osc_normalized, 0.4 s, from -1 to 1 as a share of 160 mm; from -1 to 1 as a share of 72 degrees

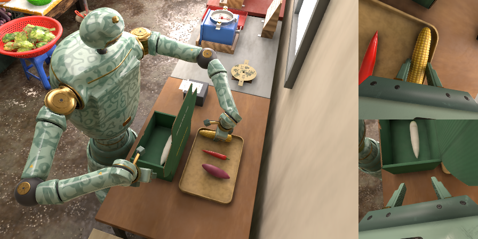R 430 -206 135, -4 52 -85, 94 32 15, 66. L 548 196 27, -27 14 -95, -30 93 22, 39. Base. Camera 832 -602 1113, -34 55 -76, 84 54 1

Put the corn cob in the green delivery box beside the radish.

[0.277, -0.252, 0.021, 0.017, -0.011, 0.067, -0.20, 0.020, 0.073, 0.378, -0.019, -0.012, 0.020, 0.40, 0.000, 0.000, 0.000]
